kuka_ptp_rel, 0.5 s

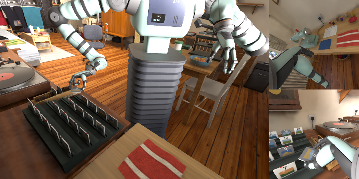R joints -1 77 -83 123 6 -118 -112, 174 -453 829, 74 -8 -66, -5 -100 7, 30, tips 13 10 104, 12 68 105, 5 38 53. L joints 49 40 -42 136 93 -146 131, 389 113 1060, 0 0 -100, -100 0 0, 81, tips 13 10 103, 18 -89 104, 3 -90 105. Torso joints 329. Base. Camera 807 -256 1217, -84 15 -52, 13 99 7

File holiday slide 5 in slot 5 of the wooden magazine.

R: PTP_REL {A1 7.97, A2 12.31, A3 2.36, A4 10.42, A5 24.41, A6 14.05, A7 -17.22}
R: GRIP(15.3)
